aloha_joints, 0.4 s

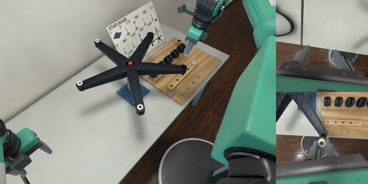R joints 103 65 -81 143 -77 94 -101, 367 -237 352, 13 4 -99, 1 -100 -4, 22. L joints 104 65 -95 97 97 -97 21, 576 420 338, 0 -1 -100, -20 -98 0, 72. Torso joints 628. Base. Camera 243 350 843, 32 -47 -82, -85 -52 -3
[1.821, 1.130, -1.662, 1.701, 1.696, -1.685, 0.368, 0.65, 1.794, 1.127, -1.409, 2.493, -1.346, 1.645, -1.768, 0.20, 0.628, 0.000, 0.000, 0.000]

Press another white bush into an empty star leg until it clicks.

[1.821, 1.130, -1.662, 1.701, 1.696, -1.686, 0.368, 0.65, 1.762, 1.132, -1.425, 2.507, -1.390, 1.626, -1.765, 0.00, 0.628, 0.000, 0.000, 0.000]
